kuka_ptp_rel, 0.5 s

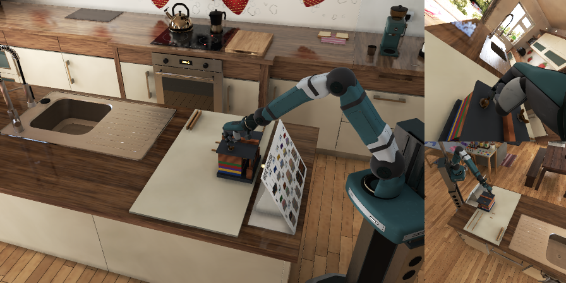R joints 51 32 103 -5 0, 478 -487 200, 13 -16 -98, 61 -76 21, 0, tips 21 44 80, 18 42 122, 6 44 74. Torso joints 768. Base. Camera 962 814 1227, -24 -77 -59, -95 32 -2

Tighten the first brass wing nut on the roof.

PTP_REL {A1 -0.01, A2 -0.74, A3 -0.09, A4 0.84, A5 -0.01}
GRIP(0.4)
SET_index({index_x 0.4, index_y 1.7, index_z 0.9})
